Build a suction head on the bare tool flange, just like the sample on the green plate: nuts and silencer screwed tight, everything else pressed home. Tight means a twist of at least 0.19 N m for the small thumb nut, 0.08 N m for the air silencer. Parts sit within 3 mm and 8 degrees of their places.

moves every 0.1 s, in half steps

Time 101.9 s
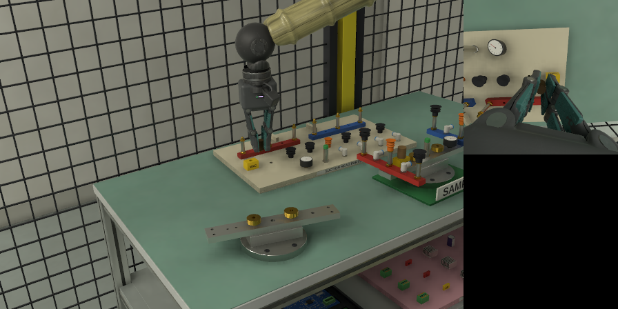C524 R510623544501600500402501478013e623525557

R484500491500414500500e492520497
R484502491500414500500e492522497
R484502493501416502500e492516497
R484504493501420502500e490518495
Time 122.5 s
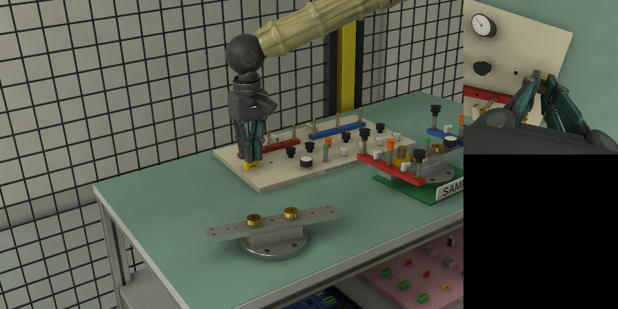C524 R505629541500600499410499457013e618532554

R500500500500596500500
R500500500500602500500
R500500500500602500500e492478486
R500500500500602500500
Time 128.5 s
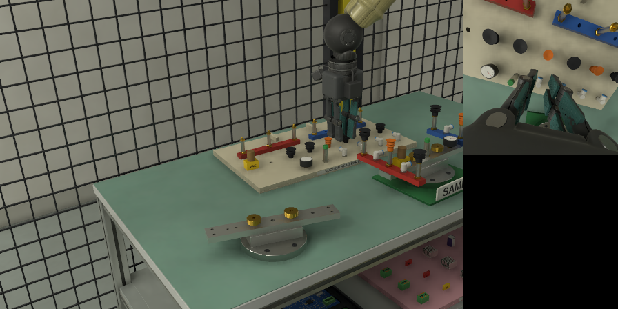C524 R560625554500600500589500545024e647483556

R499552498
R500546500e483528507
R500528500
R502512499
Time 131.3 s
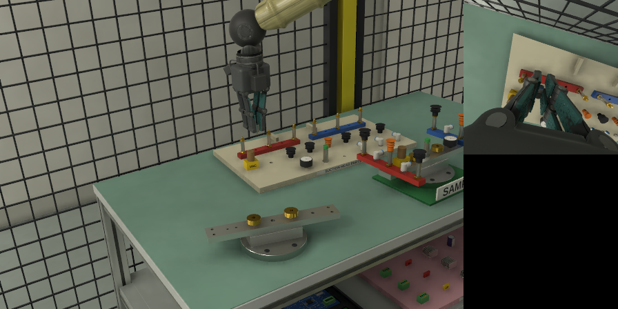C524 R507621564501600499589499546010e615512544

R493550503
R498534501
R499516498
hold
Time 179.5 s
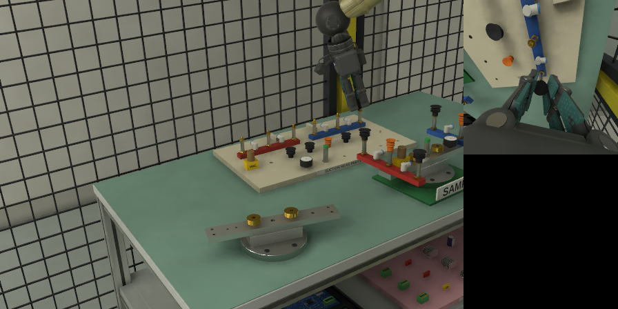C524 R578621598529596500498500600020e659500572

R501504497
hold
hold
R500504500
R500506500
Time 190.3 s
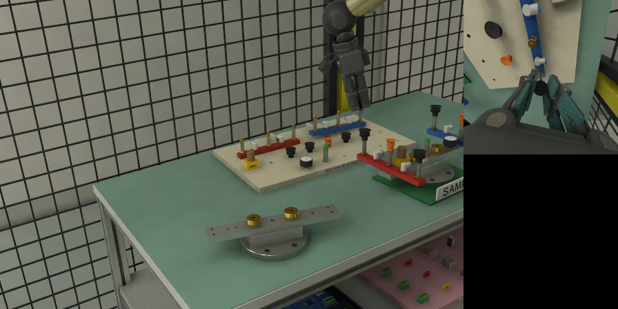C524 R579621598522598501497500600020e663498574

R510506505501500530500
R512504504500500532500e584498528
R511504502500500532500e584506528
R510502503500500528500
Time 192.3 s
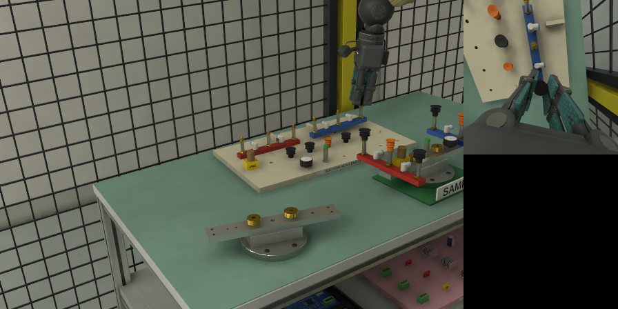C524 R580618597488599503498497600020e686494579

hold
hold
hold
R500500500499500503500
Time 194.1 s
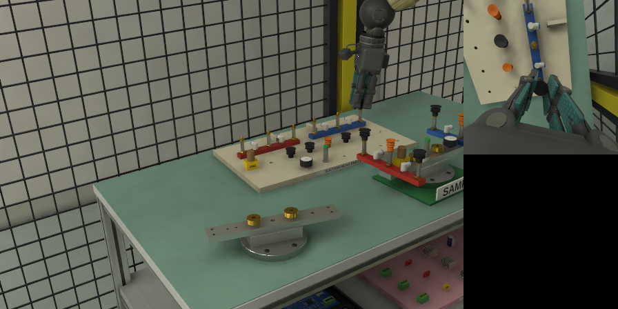C524 R580621598486599499497500600020e688497581

R499508498
R499506498
R499508498
R500510500
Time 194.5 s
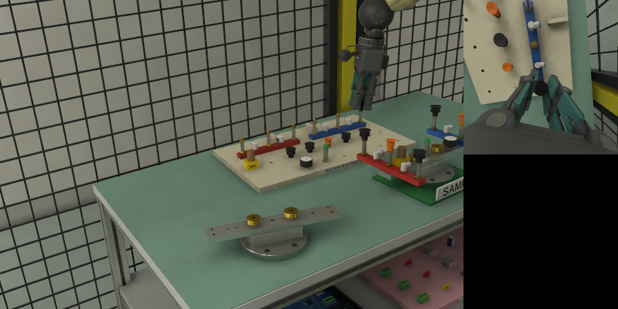C524 R580621597487599499498500600020e687498581

R500508500
hold
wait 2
R500502500e503506503
R500498500500500500514e501506504
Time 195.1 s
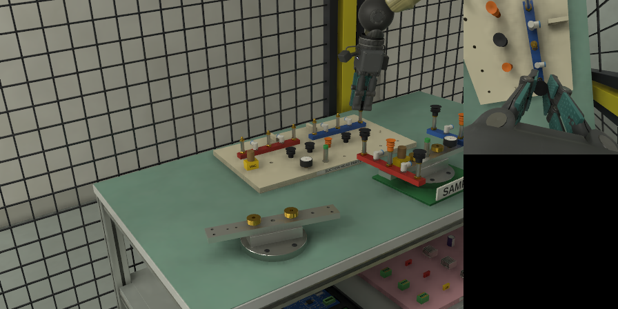C524 R580622598487599499497501600021e687498581

R500498500500500500512
R499498498
hold
R499496498
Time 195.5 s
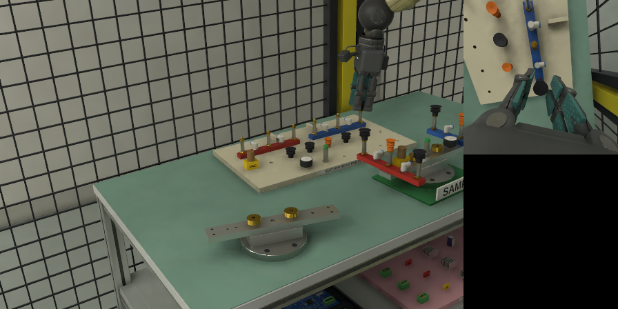C524 R580622597487599499498501600033e687498581

R499486498
R499472498500498500496
R499452487501492497500
R498444473502482493500
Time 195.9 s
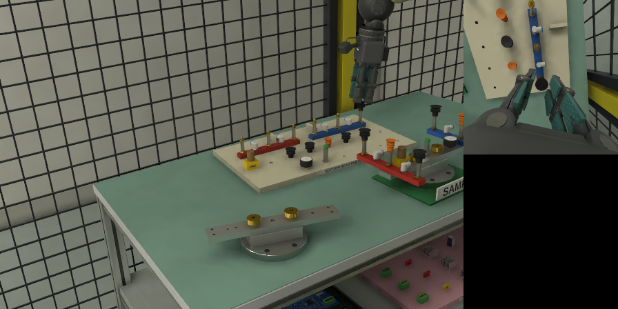C524 R580614596488599499493500600029e689495580

R493462449503468490500e490484491
R492494430503456486500
R493528428502452484500
R492548436501456487500
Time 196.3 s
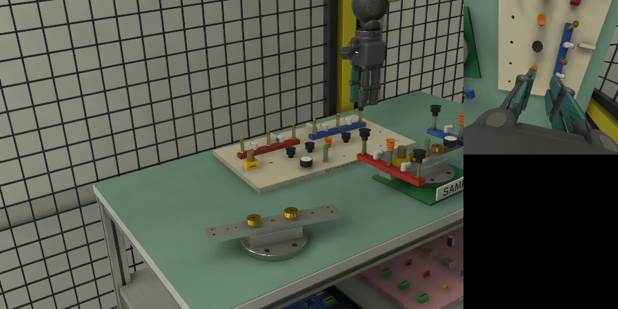C524 R579613584497600499466500594029e683493578

R495544459502472493500
R498532479501488497500
R500514494500496500500
R501504497
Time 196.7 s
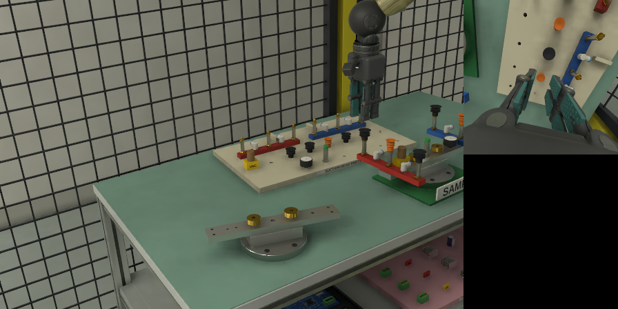C524 R578621578501600500453501588029e677494577

hold
hold
R500512500e498512505
R500526500e491518505
R500544500e484520504
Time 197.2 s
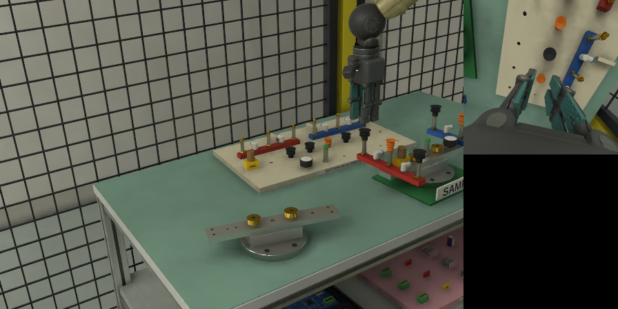C524 R578624578501600499453501588029e676496578

R499552498e481526505
R499544498
R500528500
R500514500
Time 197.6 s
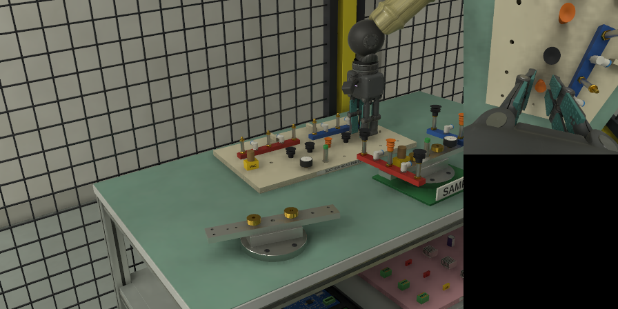C524 R578633578501600499453501588029e673501579

hold
R499498498
R499498498500500500471
hold
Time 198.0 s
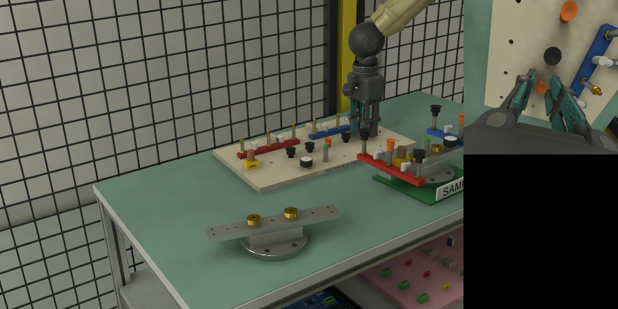C524 R578634578501600499453501588028e673501579

hold
hold
hold
hold
R499488498
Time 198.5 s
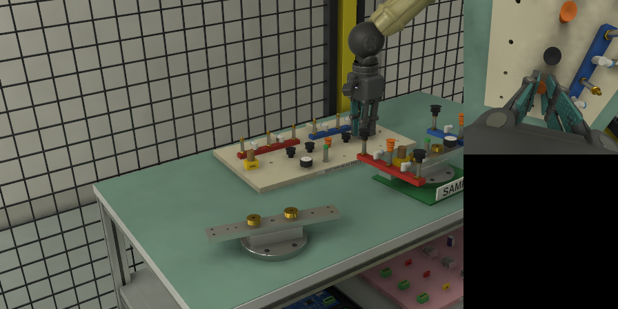C524 R578634578501600499453501588014e673501579

R500476500
R496454501
R490440506e516478496
R471436520e504484494
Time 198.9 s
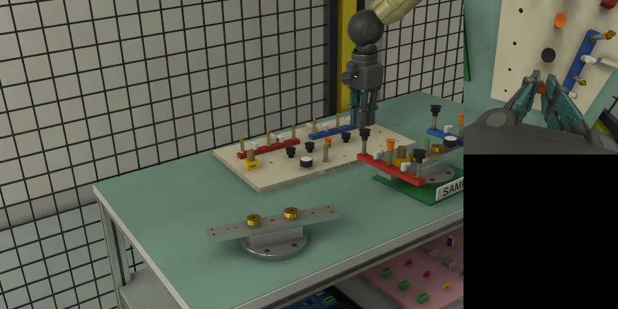C524 R577625579500600499453501588014e675497578

R455444533e484496493
R445466541e470510495
R444486539e462518496
R461502528e469518497
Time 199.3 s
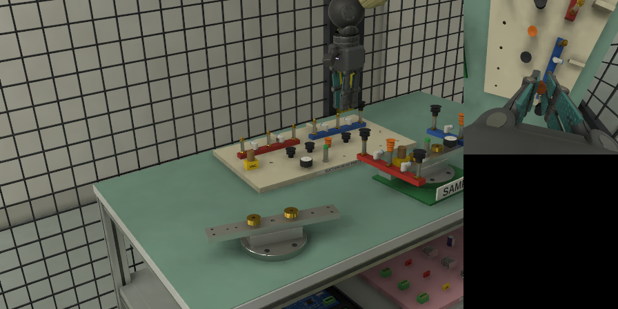C524 R566617587501600499453502588014e670499576

R478508515e480512497
R491506505e491506499
Re498502501
hold
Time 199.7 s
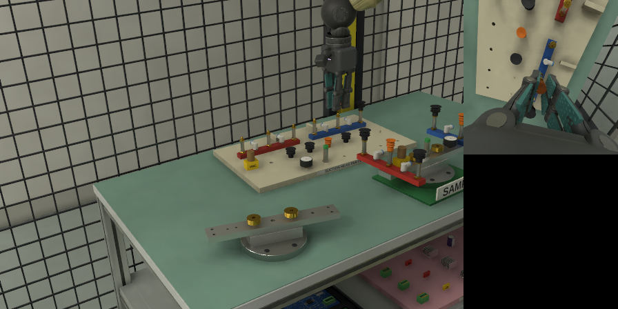C524 R563618589501600499453501588014e667500576

hold
R502508499
R502516499
R500518500
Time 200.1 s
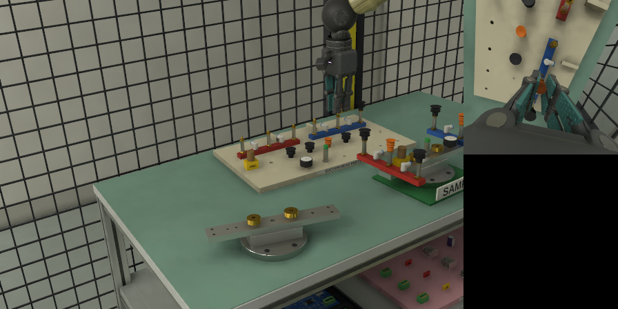C524 R564620589501600499453501588014e667501576

R500516500
R500516500
R500518500
R500516500
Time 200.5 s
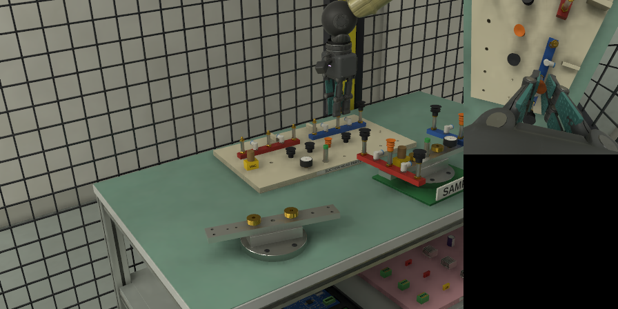C524 R564622589501600499453501588014e666502577

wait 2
R500506500
R500502500502500499514
R500500500502500499513
hold
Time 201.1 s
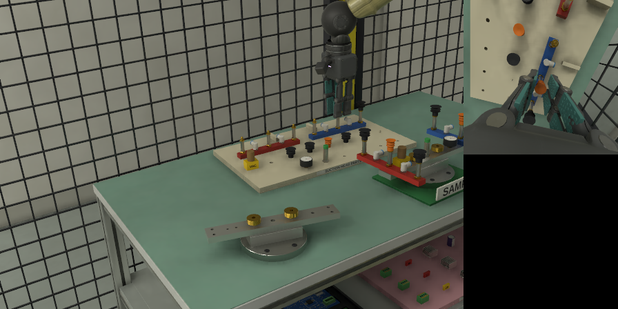C524 R564622589501600500453500588028e665502576

hold
hold
R499488498
R500478496500500500508
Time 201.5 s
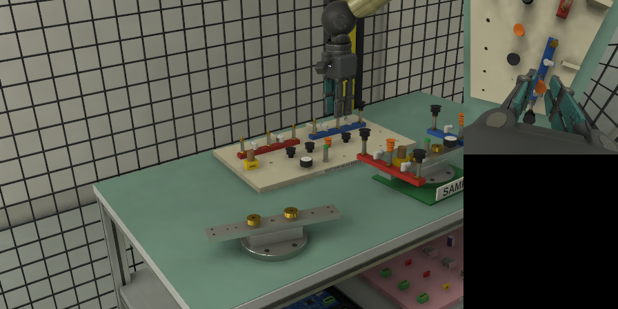C524 R564622589501600500453500588027e666501576

R503464486e516484498
R505458470
R508468448
R507488431
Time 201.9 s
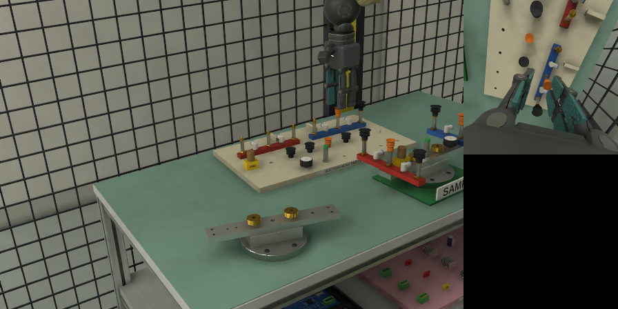C524 R565614583501600500453500588035e668496575

R507516435
R506534450
R504538473e489514504
R501528491e494516507
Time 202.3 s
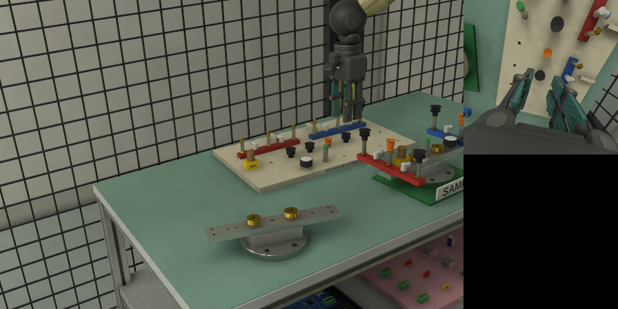C524 R566619572501600500453500588035e666495573

R501514497
hold
hold
hold
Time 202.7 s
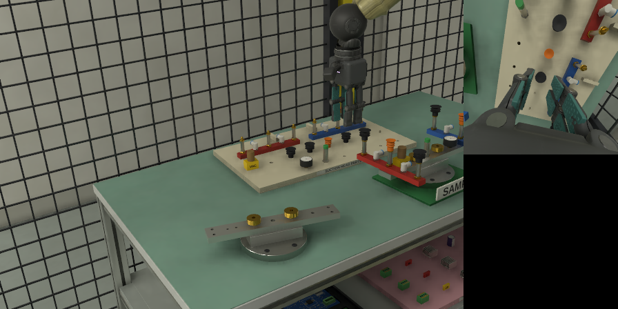C524 R566621572501600500453500588035e666496574

R500512500
R499526498498500501500
R499542498
R500550500
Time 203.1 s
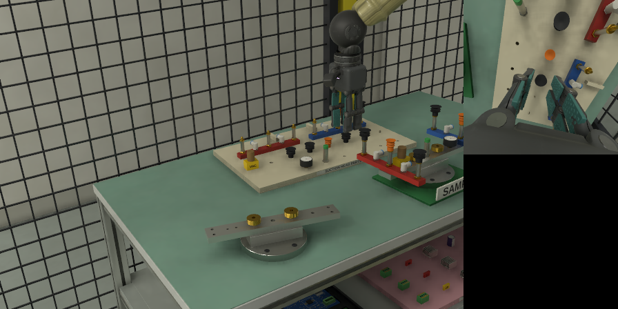C524 R566626572501600499453501588035e664499574

R500544500
R500530500
hold
R499502498
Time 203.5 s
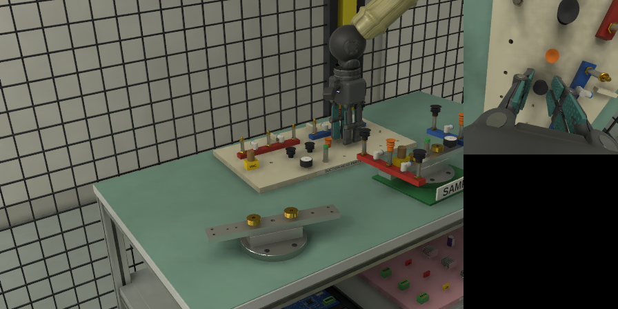C524 R566633572501600499453501588035e661502574

R499500498500500500465
hold
hold
hold
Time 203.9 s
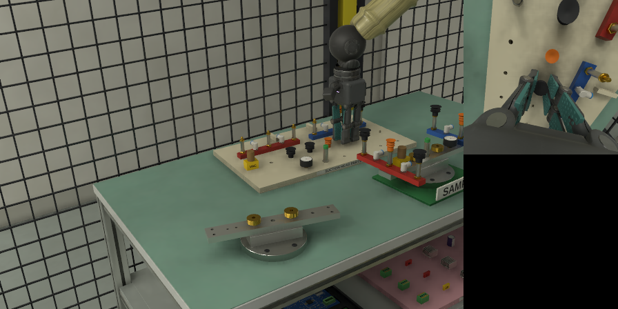C524 R566634572501600499453501588021e661502574

hold
hold
R500488500e510500505
R498474501
R493454503
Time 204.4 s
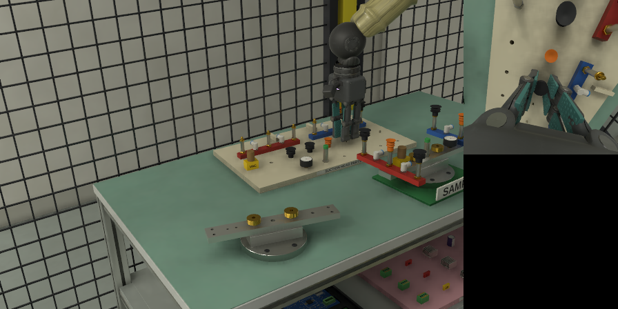C524 R566631572501600499453501588021e662501575

R481440507
R459438516
R439448526e475504490
R431466531
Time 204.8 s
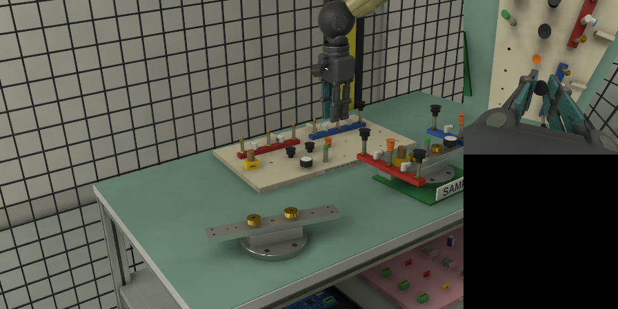C524 R558618576501600499453501588020e660499573

R436486529
R455498522
R474506510
R489506504503500503500
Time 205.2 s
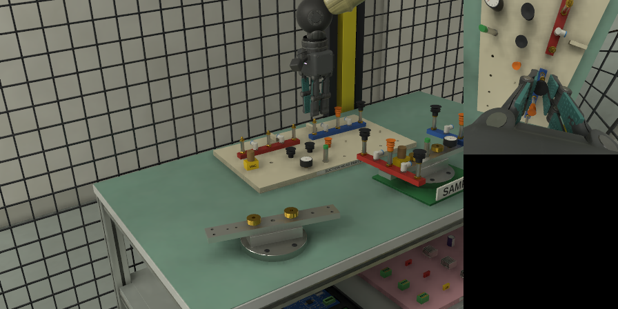C524 R547617581501600499453502589020e653503571

hold
hold
hold
hold
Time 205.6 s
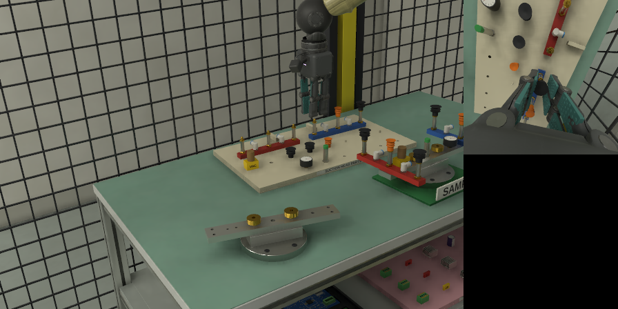C524 R547618581500600500453500588020e652502570

R500506500497500499500
R500514500
R500518500
R500516500
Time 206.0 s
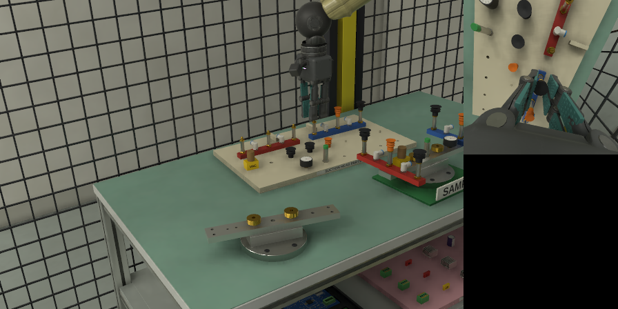C524 R547621581501600499453502588020e651504571

R499514498
R499516498
R500516500
hold
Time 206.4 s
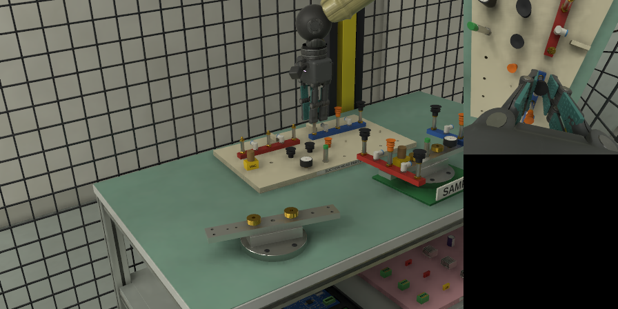C524 R547622581501600499453501588020e651505571

hold
R500504500
R500500500500500500515
R500500500500500500512
hold
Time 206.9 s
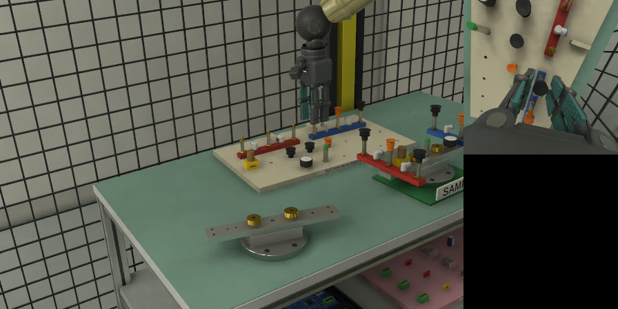C524 R547622581501600499453502588033e651505571

hold
R499494498
R499486498e507496502
R501474497500500500496e510492503
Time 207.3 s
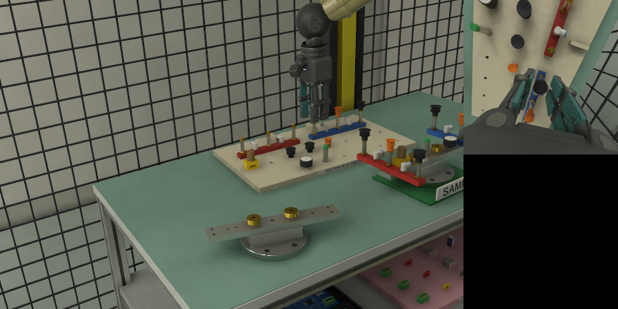C524 R547620581501600499453501588030e651504571

R503462492e513482499
R506458483e516474496
R517470457500504500500e517466493
R528488435500508500500e518462491
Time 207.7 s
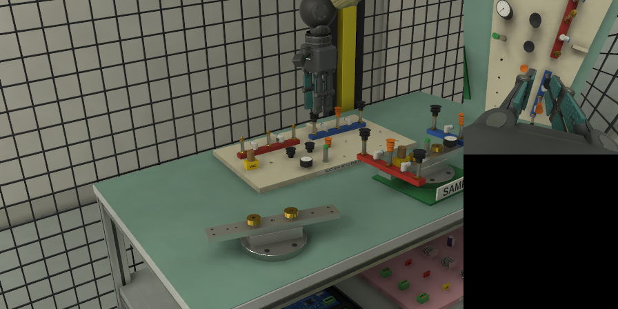C524 R550613575500600499455501589029e655499570

R528514435500508500500e508476493
R522532451e496494495
R511540474499502498500e491508499
R503534490
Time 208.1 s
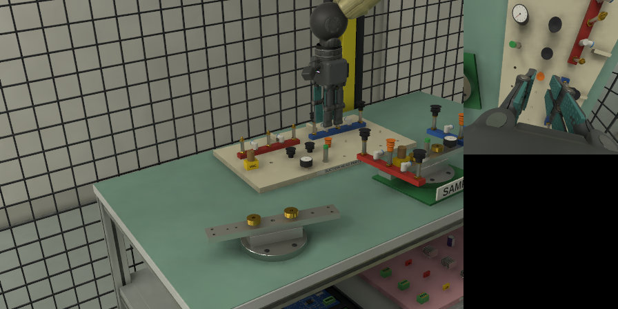C524 R554620566501600499458501591029e655496569

R499518498
hold
hold
hold
hold
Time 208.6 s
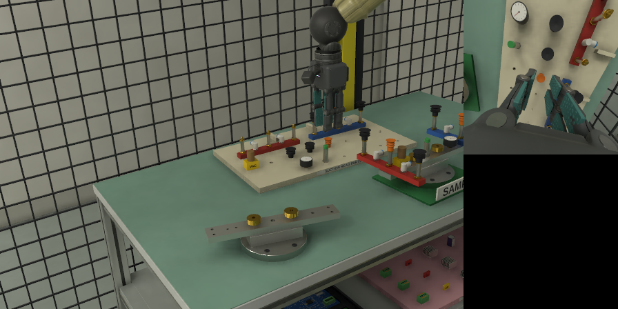C524 R554621566501600499458501591029e654497569

R500510500
R502524499
R502542499
R500552500
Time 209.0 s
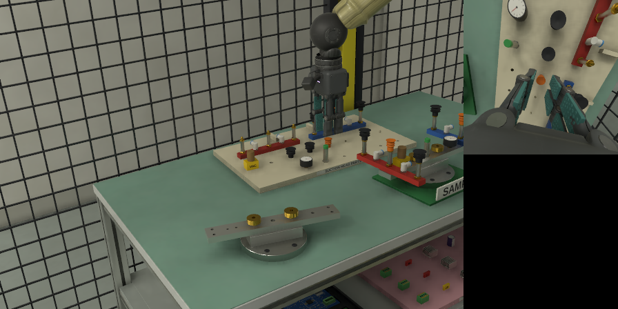C524 R554626566501600499458501591029e652500569

R500546500e486526503
R500528500e493518505
R502512499e499508503
hold
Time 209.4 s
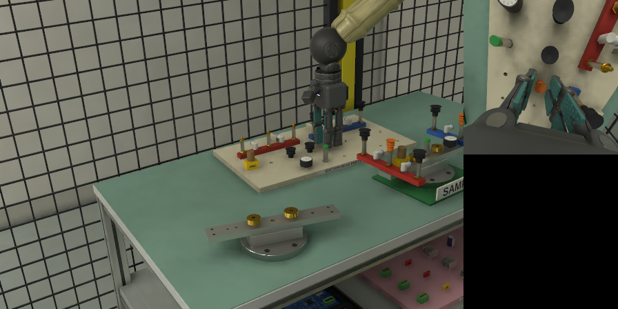C524 R554633566501600499458501591029e650504570

hold
R500498500502500499471
hold
R499500498500500500500
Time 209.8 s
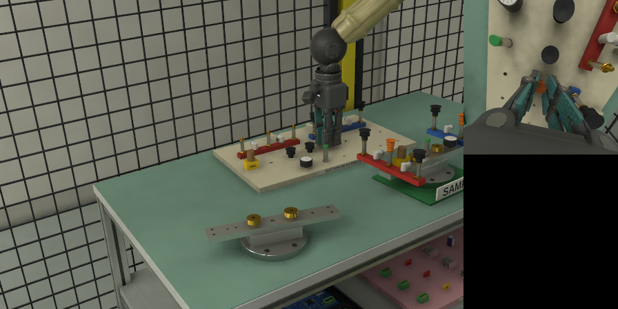C524 R554633566501600500458501591015e650503569

hold
hold
hold
R502488499
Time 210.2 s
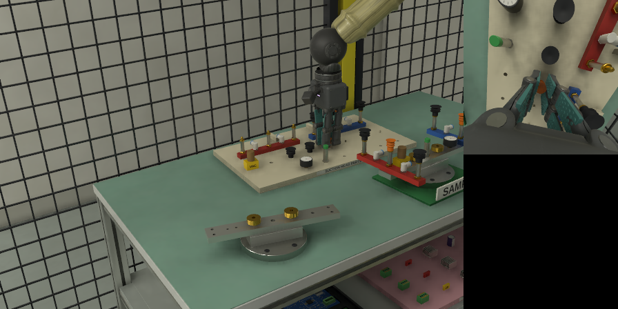C524 R554633566501600499458501591014e650504569

R497472499
R482456498
R461448498
R435448499e469500482
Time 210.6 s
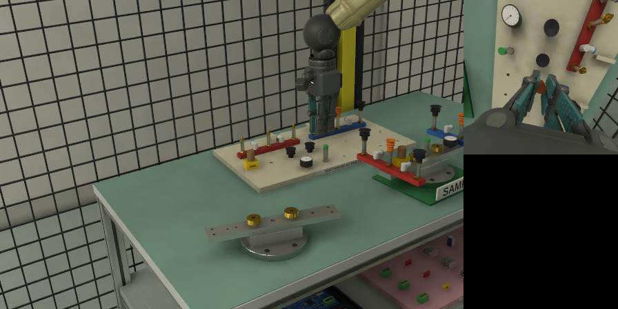C524 R548624566501600499458501591014e650500568

R414454499e453514478
R405462498
R403470499
R405482498
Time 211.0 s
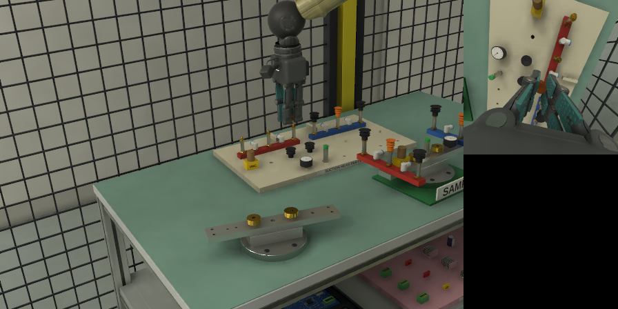C524 R528616566502600499458502591014e637504561

R416494498
R442506499
R470514499
R491512499
